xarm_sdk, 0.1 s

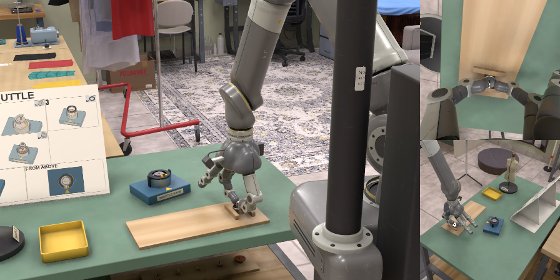R 473 201 26, 4 2 -100, 93 36 4, 14, tips 0 -20 157, 30 125 157, 0 17 160, -30 122 159. Camera -808 477 678, 93 -15 -35, -17 -99 -2
arm.set_servo_cartesian([473.0, 201.1, 26.5, 177.5, 0.0, 111.2])
arm.set_gripper_position(76)
arm.move_thumb(0.0, -19.5, 157.1)
arm.move_index(30.3, 124.9, 156.9)
arm.move_middle(0.0, 17.4, 159.8)
arm.move_ring(-30.3, 122.1, 159.3)

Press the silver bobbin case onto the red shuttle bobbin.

arm.set_servo_cartesian([473.0, 200.8, 25.8, 177.4, -0.1, 111.2])
arm.set_gripper_position(54)
arm.move_thumb(0.0, -16.5, 158.1)
arm.move_index(30.3, 124.3, 156.7)
arm.move_middle(0.0, 13.5, 159.8)
arm.move_ring(-30.3, 125.1, 157.3)
